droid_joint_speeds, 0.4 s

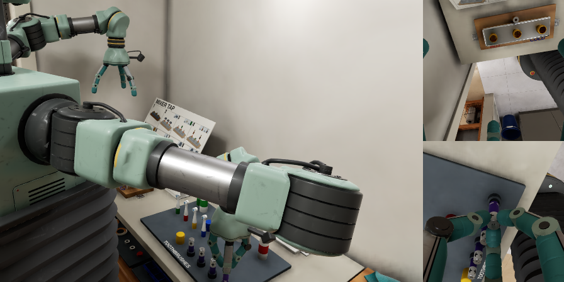R joints 81 88 -102 139 -133 92 60, 273 -385 79, 0 0 -100, -83 56 0, 9, tips 0 -12 146, 11 6 146, -11 6 146. L joints 113 35 -100 70 -116 124 -98, 576 270 338, 0 0 -100, 0 -100 0, 142, tips 0 82 147, 71 -41 147, -71 -41 147. Torso joints 376. Base. Camera -285 -644 593, 81 47 -34, 52 -85 7

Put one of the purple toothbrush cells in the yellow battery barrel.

[0.54, -0.23, 0.09, -0.48, 0.29, 0.50, -0.53, 1.00, 0.000, -0.003, 0.002, 0.005, 0.003, 0.003, -0.003, 0.002, 0.001, 0.00, -0.01, -0.01, -0.01, 0.01, -0.01, 0.00, 0.00, 0.000, 0.000, 0.000, 0.000, 0.000, 0.000, 0.000, 0.000, 0.000, -0.001, 0.000, 0.000, 0.000]
